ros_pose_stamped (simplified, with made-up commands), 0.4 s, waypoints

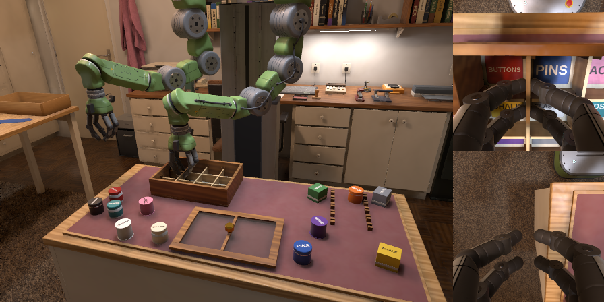R 402 -439 973, 0 0 -100, -2 100 0, 13, tips 18 -14 146, 18 14 146, -18 14 146, -18 -14 146. L 416 -113 867, 0 1 -100, 3 100 1, 0, tips 18 6 146, 18 -8 146, -18 -7 146, -18 7 146. Base. Camera 1302 342 1374, -87 -29 -40, -30 95 -3
right_pose: {position: {x: 0.4024, y: -0.4392, z: 0.9730}, orientation: {x: 0.012, y: -1.000, z: 0.000, w: 0.002}}
right_gripper: {position: 0.0126}
right_thumb: {thumb_x: 0.0185, thumb_y: -0.0143, thumb_z: 0.1465}
right_index: {index_x: 0.0184, index_y: 0.0144, index_z: 0.1464}
right_middle: {middle_x: -0.0184, middle_y: 0.0141, middle_z: 0.1462}
right_ring: {ring_x: -0.0184, ring_y: -0.0145, ring_z: 0.1461}
left_pose: {position: {x: 0.4158, y: -0.1133, z: 0.8673}, orientation: {x: -0.014, y: -1.000, z: -0.003, w: 0.002}}
left_gripper: {position: 0.0000}
left_thumb: {thumb_x: 0.0184, thumb_y: 0.0065, thumb_z: 0.1459}
left_index: {index_x: 0.0184, index_y: -0.0078, index_z: 0.1459}
left_middle: {middle_x: -0.0184, middle_y: -0.0071, middle_z: 0.1459}
left_ring: {ring_x: -0.0184, ring_y: 0.0074, ring_z: 0.1458}
base: {forward: 0.0000, left: 0.0000, turn_left: 0.000}

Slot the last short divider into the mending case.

right_pose: {position: {x: 0.4024, y: -0.4390, z: 0.9729}, orientation: {x: 0.012, y: -1.000, z: 0.000, w: 0.002}}
right_gripper: {position: 0.0127}
right_thumb: {thumb_x: 0.0185, thumb_y: -0.0138, thumb_z: 0.1464}
right_index: {index_x: 0.0184, index_y: 0.0140, index_z: 0.1464}
right_middle: {middle_x: -0.0184, middle_y: 0.0138, middle_z: 0.1462}
right_ring: {ring_x: -0.0184, ring_y: -0.0141, ring_z: 0.1461}
left_pose: {position: {x: 0.4148, y: -0.1121, z: 0.8647}, orientation: {x: -0.013, y: -1.000, z: -0.002, w: 0.001}}
left_thumb: {thumb_x: 0.0184, thumb_y: 0.0075, thumb_z: 0.1459}
left_index: {index_x: 0.0184, index_y: -0.0089, index_z: 0.1460}
left_middle: {middle_x: -0.0184, middle_y: -0.0082, middle_z: 0.1460}
left_ring: {ring_x: -0.0184, ring_y: 0.0084, ring_z: 0.1458}
base: {forward: 0.0000, left: 0.0001, turn_left: 0.000}
